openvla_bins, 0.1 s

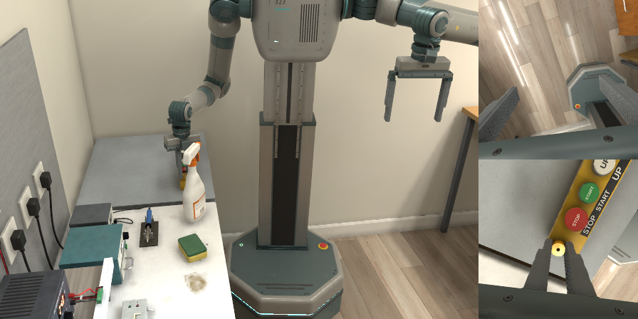R -212 56 1752, 0 89 46, 91 -19 36, 20. L 485 -120 1272, 1 88 48, -100 -1 4, 128. Base. Camera 948, -1 -88 -48

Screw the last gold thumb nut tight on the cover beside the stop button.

129 128 128 129 135 130 28 128 128 128 128 128 128 255 128 128 128
